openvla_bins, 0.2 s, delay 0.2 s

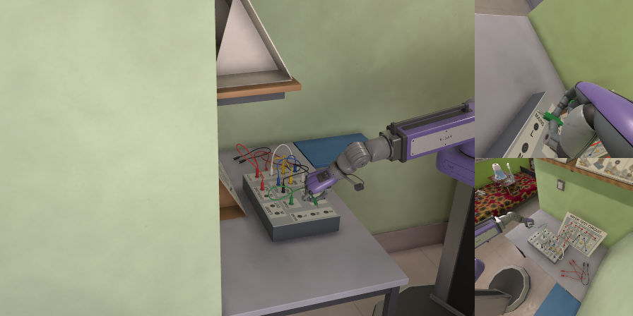R 255 145 1796, -9 63 77, -96 16 -24, 0, tips 18 37 104, 20 56 103, 7 32 70, -8 29 65, -17 31 57. Base. Camera 1928, 0 -88 -47

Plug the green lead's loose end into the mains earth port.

140 125 151 162 150 144 0 128 128 128 128 128 128 128 128 128 128 128 128 128 128 128 128 128 128
